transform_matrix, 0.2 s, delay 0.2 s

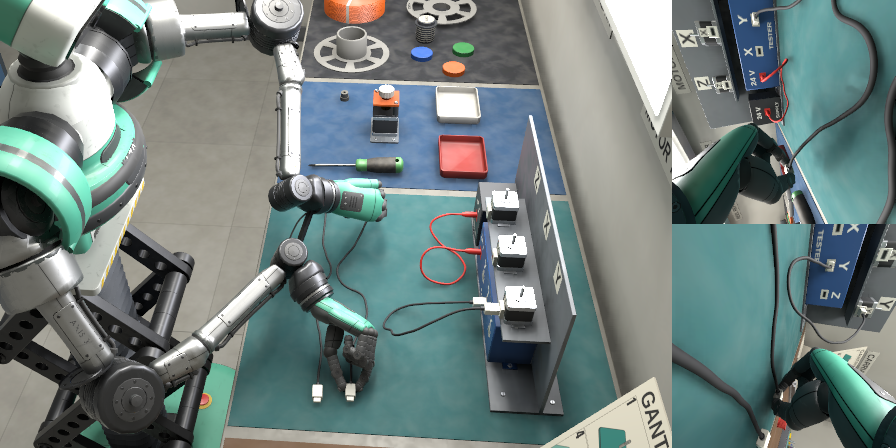R 472 -203 874, 4 -81 -59, 100 5 0, 4, tips 16 32 124, 16 58 125, 7 45 63, -10 42 57, -22 42 51. L 490 175 916, 20 78 -59, -97 24 -1, 2, tips 15 -35 124, 16 -59 125, 7 -45 63, -10 -43 56, -22 -42 51. Base. Camera 499 -865 1840, -6 73 -68, 100 7 0
right matrix: -0.026 0.999 0.039 0.472 0.586 0.047 -0.809 -0.203 -0.810 0.002 -0.587 0.874; gripper: 0.004; thumb: 0.016 0.032 0.124; index: 0.016 0.058 0.125; middle: 0.007 0.045 0.063; ring: -0.010 0.042 0.057; little: -0.022 0.042 0.051
left matrix: -0.130 -0.971 0.201 0.490 -0.574 0.239 0.783 0.175 -0.809 -0.014 -0.588 0.916; gripper: 0.002; thumb: 0.015 -0.035 0.124; index: 0.016 -0.059 0.125; middle: 0.007 -0.045 0.063; ring: -0.010 -0.043 0.056; little: -0.022 -0.042 0.051
base: 0.000 0.000 0.000

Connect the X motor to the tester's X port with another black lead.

right gripper: 0.000; thumb: 0.018 0.048 0.119; index: 0.018 0.044 0.119; middle: 0.007 0.045 0.062; ring: -0.010 0.044 0.056
left matrix: -0.304 -0.847 0.436 0.510 -0.513 0.531 0.674 0.134 -0.803 -0.019 -0.596 0.925; gripper: 0.000; thumb: 0.019 -0.068 0.108; index: 0.023 -0.025 0.107; middle: 0.007 -0.046 0.063
